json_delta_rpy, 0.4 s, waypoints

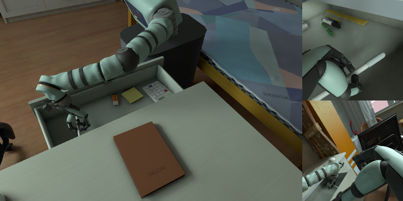R 474 -63 951, -1 97 -25, 100 3 6, 81, tips 13 -10 103, 18 89 104, 3 90 105. L 696 421 652, 30 42 -86, 92 -36 15, 1, tips 14 -30 90, 15 -49 91, 5 -37 55. Camera 751 922 1377, -41 -52 -75, -84 54 8

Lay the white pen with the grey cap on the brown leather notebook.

{"right": {"position": {"x": 0.2, "y": -0.1, "z": -0.4}, "rotation": {"roll": 0.0, "pitch": 0.1, "yaw": 0.0}}, "left": {"position": {"x": -4.9, "y": -0.3, "z": 15.7}, "rotation": {"roll": 0.3, "pitch": 0.0, "yaw": 0.1}, "grip": 0.00, "thumb": {"thumb_x": 0.3, "thumb_y": -1.4, "thumb_z": -1.3}, "index": {"index_x": 0.6, "index_y": 2.4, "index_z": -1.3}, "middle": {"middle_x": 0.0, "middle_y": 0.0, "middle_z": 0.9}}}
